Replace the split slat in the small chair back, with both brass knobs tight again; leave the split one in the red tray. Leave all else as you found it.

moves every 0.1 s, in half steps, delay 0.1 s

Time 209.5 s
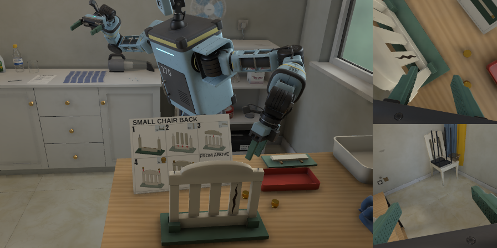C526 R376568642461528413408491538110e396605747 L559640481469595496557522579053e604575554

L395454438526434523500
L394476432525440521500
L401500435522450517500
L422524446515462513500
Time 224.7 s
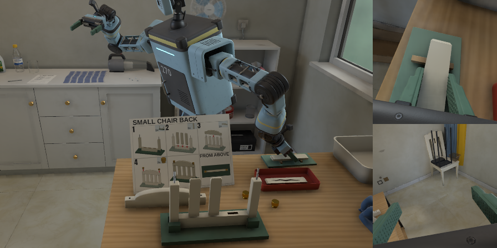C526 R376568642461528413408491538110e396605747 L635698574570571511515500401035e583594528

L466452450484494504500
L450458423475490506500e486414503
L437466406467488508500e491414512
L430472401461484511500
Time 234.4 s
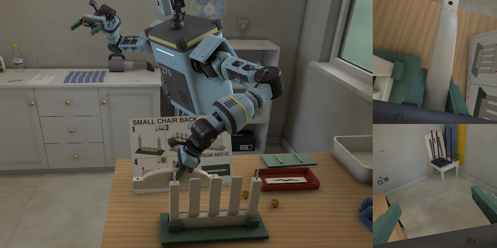C526 R376568642461528413408491538110e396605747 L494665481450586494489500599026e580589526

L553400461
L552400459
L551404462
L542420470
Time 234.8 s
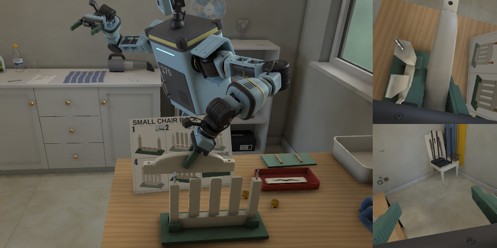C526 R376568642461528413408491538110e396605747 L505643473450586494489500599026e586584531

L532440476
L517468486
hold
hold
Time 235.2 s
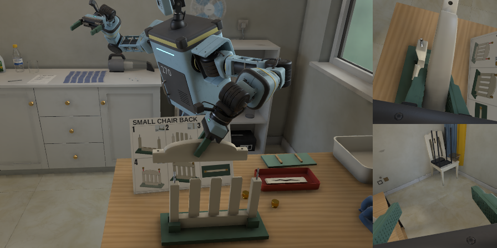C526 R376568642461528413408491538110e396605747 L512630467450586494489500599026e587582532

hold
L515498493
L531500483
L538500479
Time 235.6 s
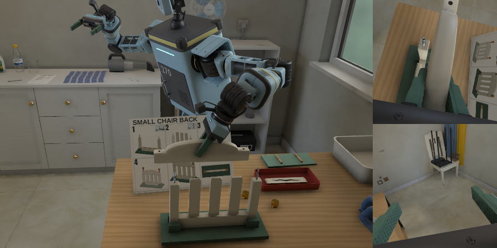C526 R376568642461528413408491538110e396605747 L514630466450586494489500599026e587582532

L540500478
L538500479
L537502481
L526504488
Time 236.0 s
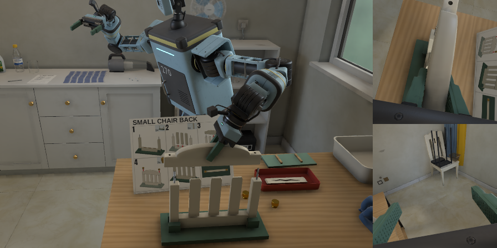C526 R376568642461528413408491538110e396605747 L523631461450586494489500599026e588582532

L515508493
L505510497
L502512500
L500512500
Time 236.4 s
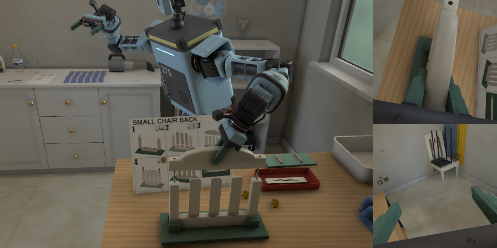C526 R376568642461528413408491538110e396605747 L525633460450586494489500599026e588582532

L500512500
L500512500
L500512500
hold
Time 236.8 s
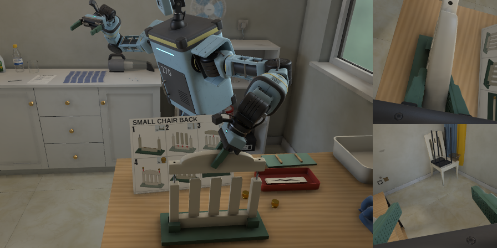C526 R376568642461528413408491538110e396605747 L525636460450586494489500599026e588583532

hold
hold
L500514502
L500528502
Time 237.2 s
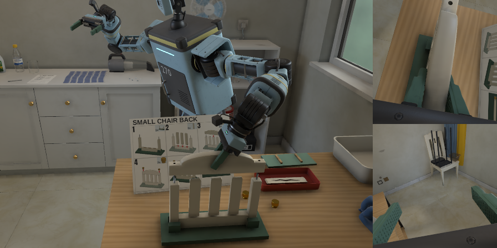C526 R376568642461528413408491538110e396605747 L525637460450586494489500599026e588583532

L500528500
L500518500
L500514500
L500514502
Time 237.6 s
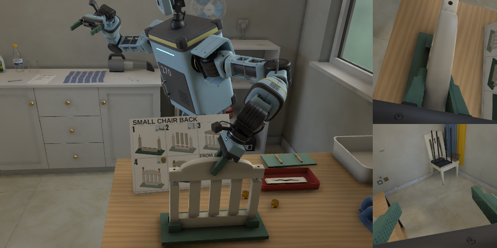C526 R376568642461528413408491538110e396605747 L525643460450586494489500599026e587583532

L500514502
L500512500
L500506500
hold
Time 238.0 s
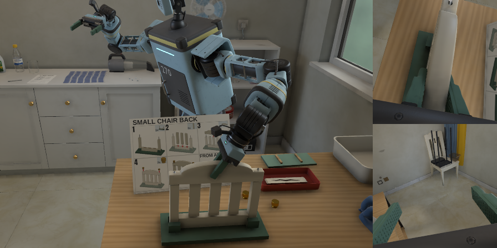C526 R376568642461528413408491538110e396605747 L525646460450586494489500599026e587584531

hold
L500504500500500500524
hold
hold
L500500500
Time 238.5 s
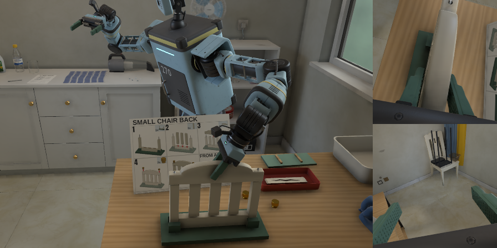C526 R376568642461528413408491538110e396605747 L525646460450586494489500599041e587584531

hold
hold
L500486500
L500462500
L500442500500502498496e505500505
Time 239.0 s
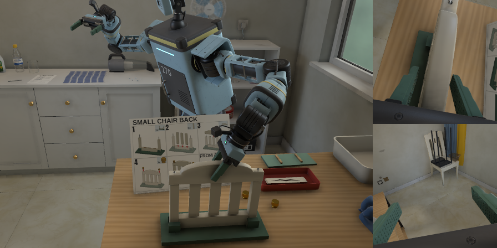C526 R376568642461528413408491538110e396605747 L525645460450586494489500599050e587584531

L503434503498504498500
L512442524490520494500
L530458559478544486500
L543488580469566482500
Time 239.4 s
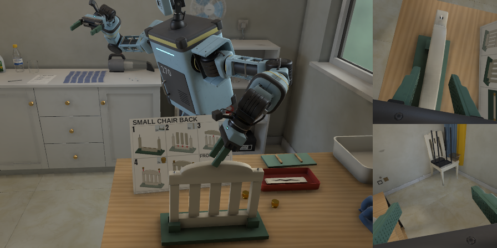C526 R376568642461528413408491538110e396605747 L527632462451587494495504600046e589582534

L554522584466578479500
L554550576468584477500e541490552
L549568563470588476500
L544576549475588479500
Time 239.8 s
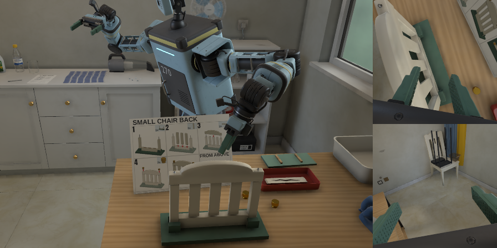C526 R376568642461528412408491538110e396605747 L537635479463593495550524583046e600577546

L544580541479590478500
L543580537481590478500
L543584533482592477500e503506503
L544586533485592479500e502510502
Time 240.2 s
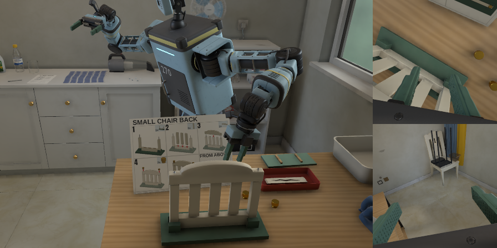C526 R376568642461528413408491538110e396605747 L547653489477597498593523529046e603577550

L547590534489592480500e499508496
L549592536494588481500e496506491
L550594538496584482500
L545584537499570486500
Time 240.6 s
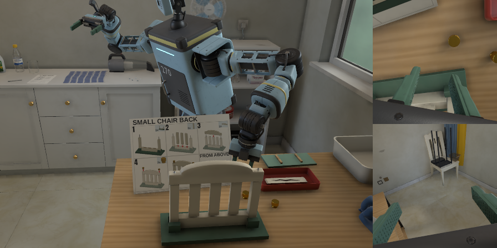C526 R376568642461528413408491538110e396605747 L557673496492600499592507461046e602579549

L536564533500550490500
L525540521501528494500
L510516510
hold
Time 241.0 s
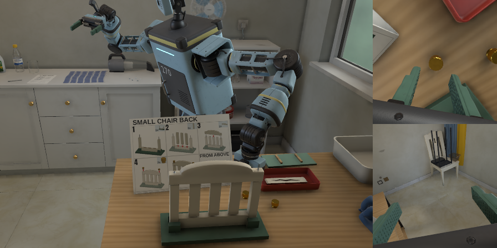C526 R376568642461528413408491538110e396605747 L565687503500600500570500428046e601579547

hold
L500500500500500500500
L500510498
L500530498
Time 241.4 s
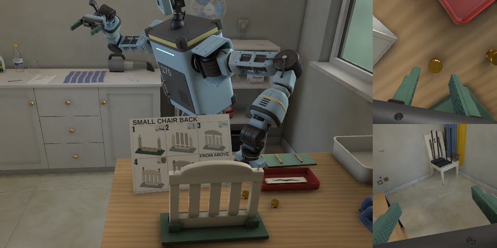C526 R376568642461528413408491538110e396605747 L565688503500600500569500428046e601579547

L500540498
L500540498
L500534500
L500530500e491516488
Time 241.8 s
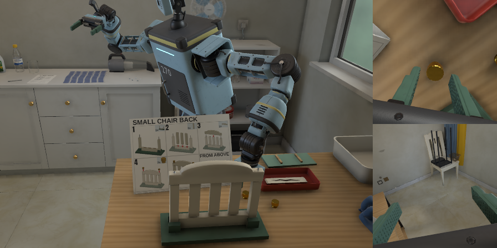C526 R376568642461528413408491538110e396605747 L565696502500600500569500428046e598582542

L500522500
L500514500
L500506500498500500470
hold
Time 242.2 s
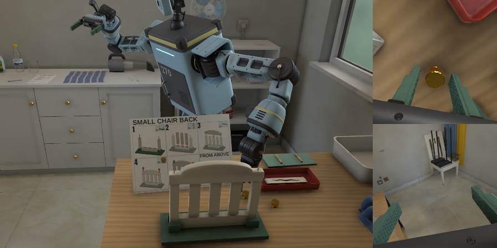C526 R376568642461528413408491538110e395605747 L565700502500600500569500428046e596585540

L500500500
hold
hold
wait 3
L500478500
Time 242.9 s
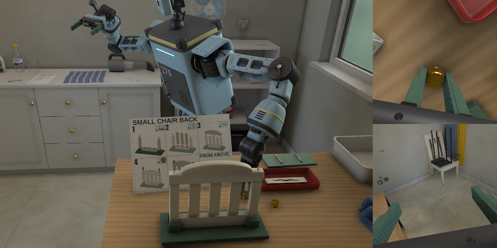C526 R376568642461528413408491538110e396605747 L565700502500600499569500428027e596585540

L495454497500494500500
L480436484500476498500
L458428471502458500500
L438424463502440500500e500502498
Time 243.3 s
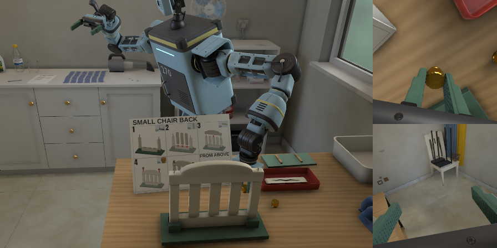C526 R376568642461528413408491538110e396605747 L562690500500600499578499437027e598582543

L425420460500424500500e493510489
L421416461498414498500e485510481
L422418465500408498500e477512472
L418418465500402500500e472514467
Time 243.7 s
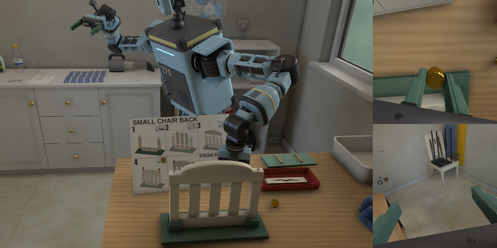C526 R376568642461528413408491538110e396605747 L546672492501600500599499490027e597583541

L416416466498398500500e467516464
L417418468498396498500
L416420466498394498500
L416422464498394500500
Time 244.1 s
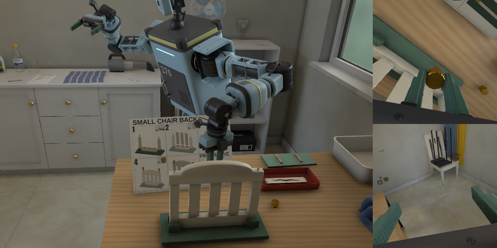C526 R376568642461528413408491538110e396605747 L528653485501600500579500562027e590586533

L417424460498398500500
L417428451498402500500
L417436441498406500500
L422452428498414498500e392514451
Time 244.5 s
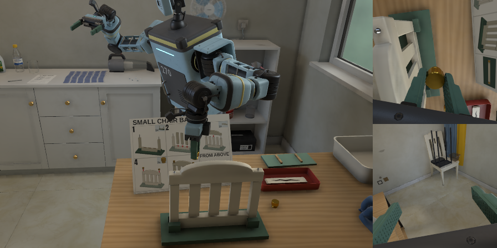C526 R376568642461528413408491538110e396605747 L510637475500600500514500599027e575591522

L432470419498426498500
L450484425498444498500
L468498442498462500500
L486500466498480500500
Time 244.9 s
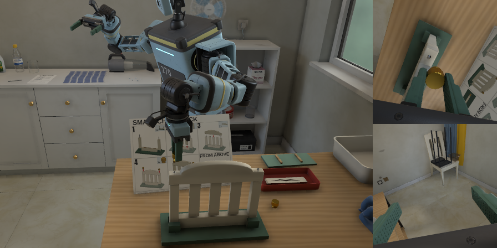C526 R376568642461528413408491538110e396605747 L497631460500600501466499594027e552593514

L497500488
hold
hold
hold
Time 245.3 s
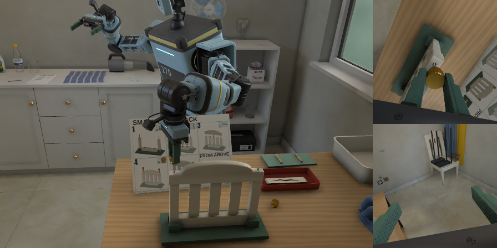C526 R376568642461528413408491538110e396605747 L496631457500600501460499592027e547593513

hold
L502514498
L502528498
L502528498
L500518500498500500500
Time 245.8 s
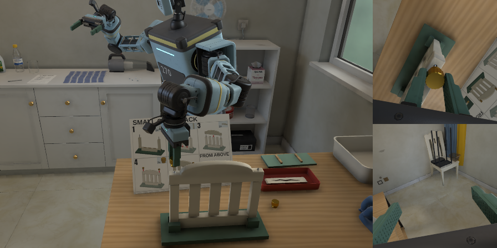C526 R376568642461528413408491538110e396605747 L496634457500600501461499592027e547594513

L500516500
L500514500
L500508500
L500504500
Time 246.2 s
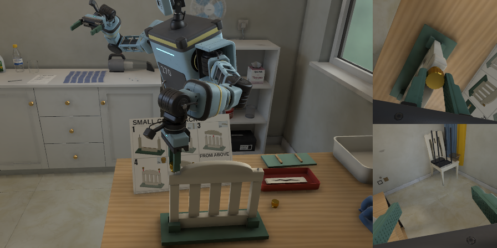C526 R376568642461528413408491538110e396605747 L496638457500600500461500592027e548595513

L500506500
L500508500500508500500
L500506500500548500500
L500504498500594500500
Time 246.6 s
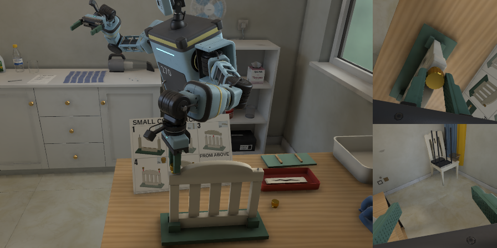C526 R376568642461528413408491538110e396605747 L496639457500600500462500593027e548595513

L498504498502614500500e500496500
L498504498502616500500
L498504498502618500500
L498504498502618500500
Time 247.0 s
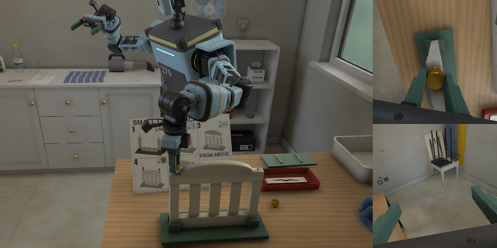C526 R376568642461528413408491538110e396605747 L496639457500600499537501593027e548595513

L498504500504618499500
L498504500504618499500e498496500
L500504500504620499500
L500504500504620499500
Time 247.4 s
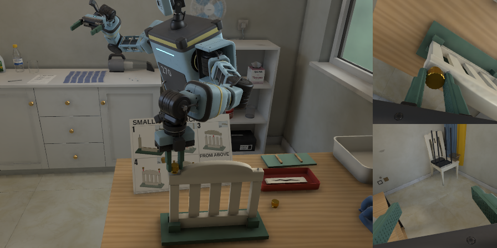C526 R376568642461528413408491538110e396605747 L496639457499600499595501531027e549595513

L500504500504618499500
L500504500502616498500
L500504500502618498500e498496500
L500504500502618498500
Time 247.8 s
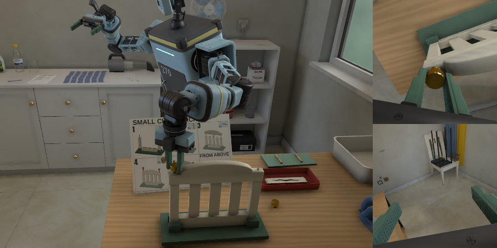C526 R376568642461528413408491538110e396605747 L496639457499600499584500446027e549595513

L500504500502618498500
L500504500502616498500
L502504500502616500500
L502504500502616500500e497494497
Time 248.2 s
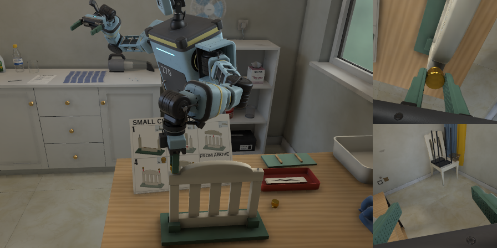C526 R376568642461528413408491538110e396605747 L496639457499600500512500401027e549595513

L502504498502618498500
L502504498502618500500
L502504498502616500500
L502504498502616498500
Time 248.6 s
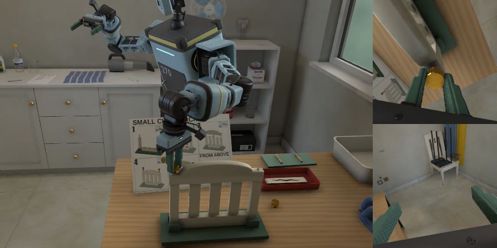C526 R376568642461528413408491538110e396605747 L496639457499600500431499428027e549594513

L500504498502616498500
L500504498502618498500e496496499
L500506498502618498500
L500504498502608498500
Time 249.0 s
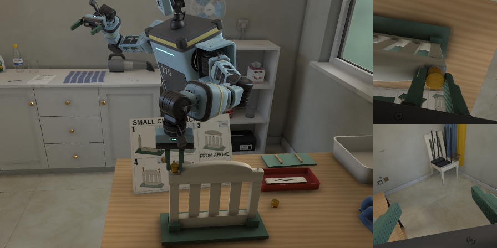C526 R376568642461528413408491538110e396605747 L496640457499600499400499507027e549594513

L500502498502568498500
L500498498502524498500
L500494498
L500492498
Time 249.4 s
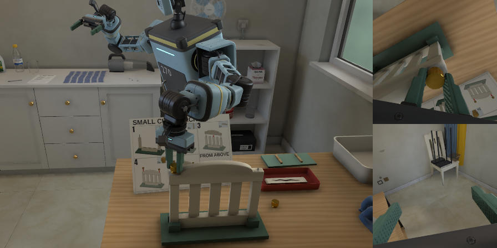C526 R376568642461528413408491538110e396605747 L496640457500600500417500556027e549594513

hold
hold
L500492498500500500510
hold
hold
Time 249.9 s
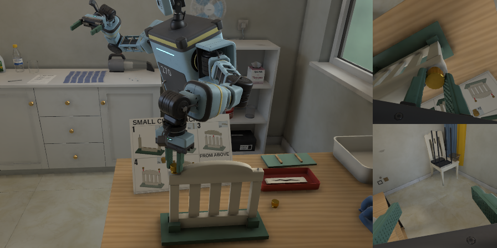C526 R376568642461528413408491538110e396605747 L496639457499600500418499557035e549594513

hold
L500500500500474498500
L500500500498428498500
L500502500498396500500e502496500
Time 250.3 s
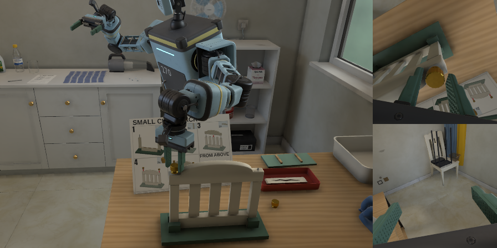C526 R376568642461528413408491538110e396605747 L496638457500600500413500550037e548594513

L500502500498384500500
L500500500500384500500
L500502500500384500500
L500500500498384498500
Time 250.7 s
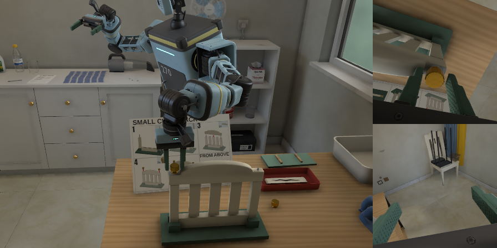C526 R376568642461528413408491538110e396605747 L496639457500600500404500471037e548594513

L500500500498384498500
L500500500498384500500e502498500
L502500500500384500500
L502500500500384500500
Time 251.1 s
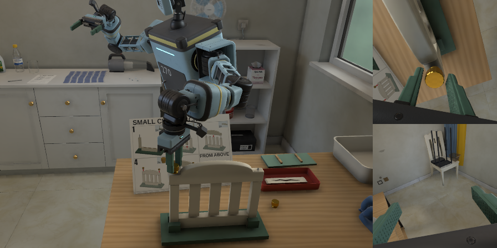C526 R376568642461528413408491538110e396605747 L496639457500600500461500408037e548594513

L500500500498386500500
L500500500498384500500e502496500
L500502500500382500500
L500500500500384500500
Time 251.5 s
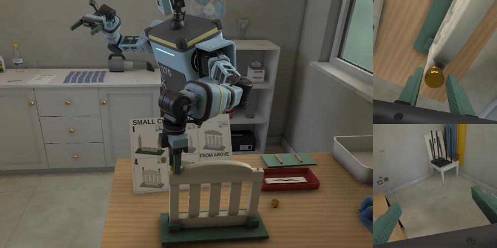C526 R376568642461528413408491538110e396605747 L496639457500600500545500411037e549594513

L500502500500386498500
L500500500498386498500
L500500500498384500500
L500500500498384500500e502496500
